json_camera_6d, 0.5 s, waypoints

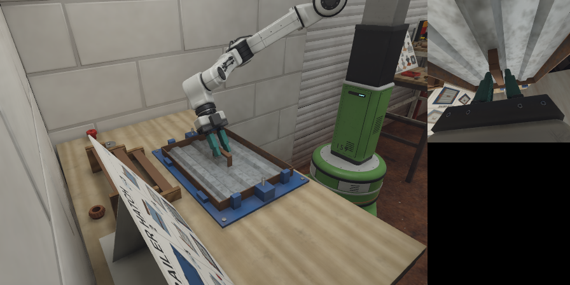R 27 27 862, 37 93 -8, 83 -29 47, 28. Base. Camera 493, -4 -88 -48
{"arm": {"position": [0.027, 0.027, 0.862], "rotation": [-0.414, 0.242, 0.878, 0.832, -0.291, 0.473], "gripper": 0.028}, "base": [0.000, 0.000, 0.000]}

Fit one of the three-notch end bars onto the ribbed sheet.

{"arm": {"position": [0.025, -0.017, 0.838], "rotation": [-0.414, 0.241, 0.878, 0.832, -0.292, 0.472], "gripper": 0.028}, "base": [0.000, 0.000, 0.000]}
